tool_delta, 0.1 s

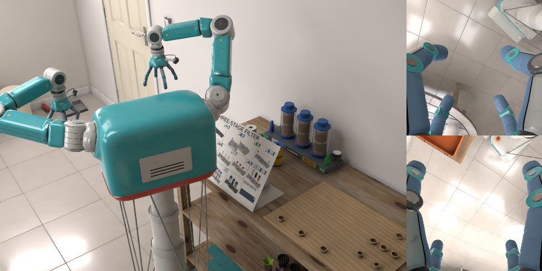R -230 823 1850, 0 100 0, -93 0 -38, 126, tips 0 -73 123, 72 0 123, 0 72 123, -72 0 123. L -626 913 1649, 0 100 0, 96 0 29, 80, tips 0 46 123, 47 0 123, 0 -47 123, -46 0 123. Base. Camera 1259, -2 52 86, 100 5 0

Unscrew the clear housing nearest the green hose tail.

R500486498501499504500 Lt500499500i500500500m500500500r500500500 B500500500
